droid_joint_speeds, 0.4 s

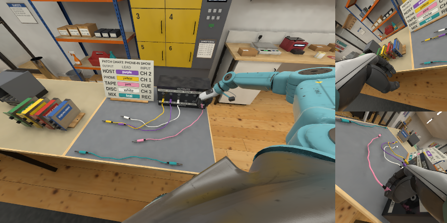R joints 79 73 -104 71 138 -48 -86, 449 -469 933, 4 -3 -100, 54 84 0, 7, tips 14 36 123, 23 58 125, 5 58 125. L joints 21 55 10 123 55 -97 21, 428 398 1123, 0 0 -100, -100 0 0, 24, tips 15 -28 124, 24 -67 126, 7 -66 125. Torso joints 396. Base. Head -28 48. Camera 110 -37 1450, 59 -31 -75, -47 -88 0

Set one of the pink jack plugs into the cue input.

[-0.02, -0.09, 0.04, -0.20, 0.06, -0.10, -0.07, 1.00, 0.000, 0.000, 0.000, 0.000, 0.000, 0.000, 0.000, 0.000, 0.000, 0.01, 0.00, -0.01, 0.00, 0.00, 0.00, 0.00, 0.75, 0.000, 0.000, 0.000, 0.000, 0.000, 0.000, 0.000, 0.000, 0.000, 0.000, 0.000, 0.000, 0.000, 0.00, 0.00]
